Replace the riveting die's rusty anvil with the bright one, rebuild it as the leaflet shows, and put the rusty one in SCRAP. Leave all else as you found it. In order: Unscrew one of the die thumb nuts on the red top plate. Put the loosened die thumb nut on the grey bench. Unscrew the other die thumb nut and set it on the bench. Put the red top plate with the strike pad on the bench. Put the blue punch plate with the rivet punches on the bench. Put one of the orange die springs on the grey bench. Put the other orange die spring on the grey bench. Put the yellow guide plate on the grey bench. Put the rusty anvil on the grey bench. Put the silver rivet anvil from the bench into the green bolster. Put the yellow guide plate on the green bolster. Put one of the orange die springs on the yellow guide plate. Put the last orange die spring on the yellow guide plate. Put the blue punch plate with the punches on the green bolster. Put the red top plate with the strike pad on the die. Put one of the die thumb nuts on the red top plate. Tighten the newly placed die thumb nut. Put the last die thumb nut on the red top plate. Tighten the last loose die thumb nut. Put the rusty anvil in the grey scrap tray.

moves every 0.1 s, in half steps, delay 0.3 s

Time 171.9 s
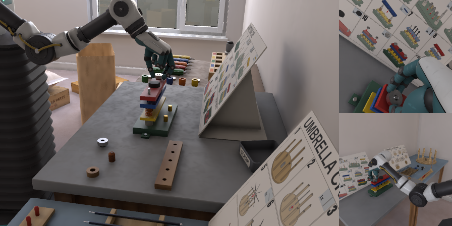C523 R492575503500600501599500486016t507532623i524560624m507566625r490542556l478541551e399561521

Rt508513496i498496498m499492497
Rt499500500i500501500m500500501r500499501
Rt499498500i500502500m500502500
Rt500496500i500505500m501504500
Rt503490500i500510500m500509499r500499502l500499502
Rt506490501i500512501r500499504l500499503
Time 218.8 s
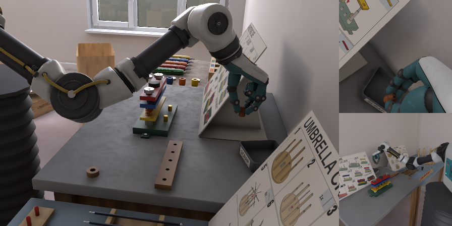C523 R547574432499600500598501519007t515534624i524557625m506556625r490543556l478541551e453562417

R504584498
R497558500
R496536502
R497512500
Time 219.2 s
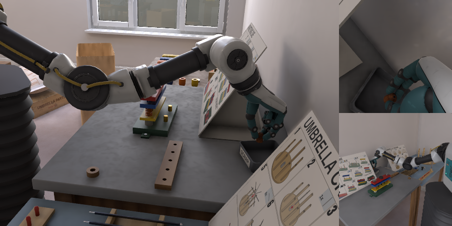C523 R557591430499600500598501518007t515534624i524557625m506556625r490543556l478541551e456561425

hold
hold
Rt501510497i499494498m500496498
Rt500504499i499498499m500498499
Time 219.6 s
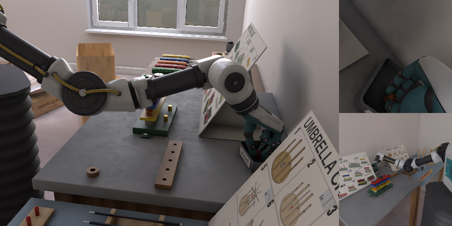C523 R557600430500600500598500518007t515534624i524557625m506556625r490543556l478541551e454564426

Rt500499500i500501500m500501500
Rt500497500i500503500m500503500
Rt500495500i500505500m500505500
Rt500492500i500510500m500511500r500499502l501498502
Rt500495500i500507500m500508500r500498506l500498505
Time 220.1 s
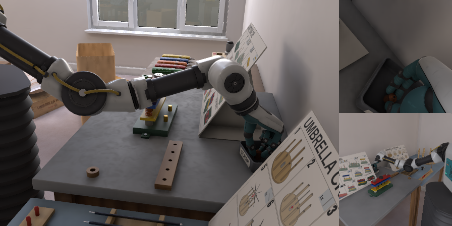C523 R557600430500600500598500518009t515533624i524558625m506557625r490543556l478541551e454564426

Rt500498500r500499504l500498505
R496492502r500499506
R496460502r500499505
R494422501l501500502
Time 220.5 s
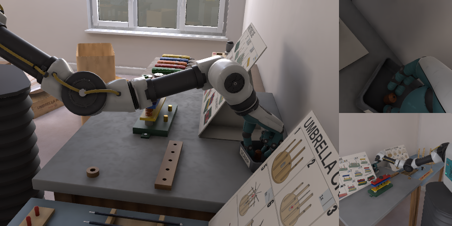C523 R557600430500600500598500518024t515527624i524566625m506565625r490542557l479540552e454564426

R492392501
R485384503r500500501
R465388505l500500502
R441402509
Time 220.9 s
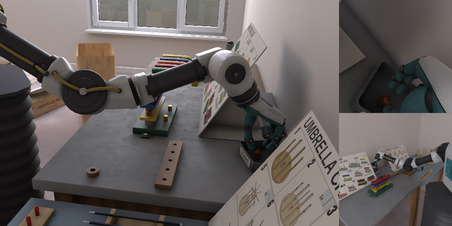C523 R557596430500600500598500518026t515526624i524567625m506568625r490540564l478539556e455562425

R424438511
R422472512
R445494508
R476498504
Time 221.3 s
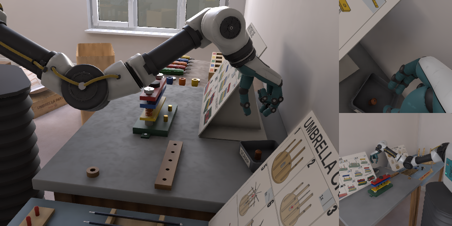C523 R550571431501600500598499518026t515526624i524567625m506568625r490540566l479539559e455560420

hold
hold
R497496500
hold
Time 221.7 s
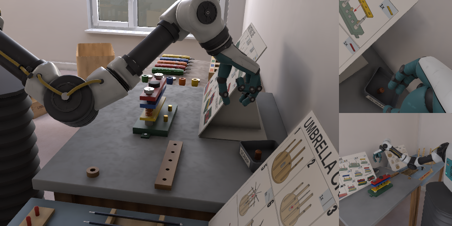C523 R540568433501600500598499518026t515526624i524567625m506568625r490540566l479539560e450563412

hold
hold
hold
hold
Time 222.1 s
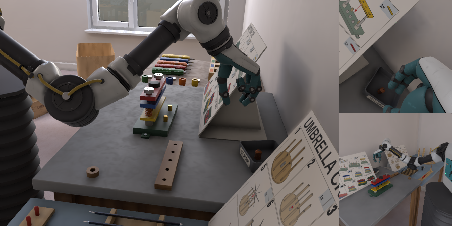C523 R540568433500600500598500518026t515526624i524567625m506568625r490540566l479539560e450563412

hold
hold
hold
hold
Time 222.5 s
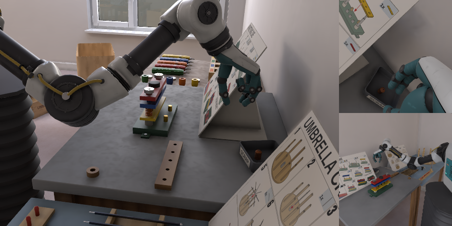C523 R540568433500600500598500518026t515526624i524567625m506568625r490540566l479539560e450563412

hold
hold
hold
hold
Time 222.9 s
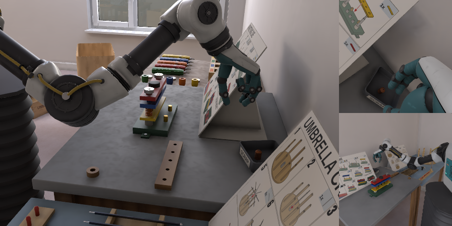C523 R540568433500600500598500518026t515526624i524567625m506568625r490540566l479539560e450563412

done
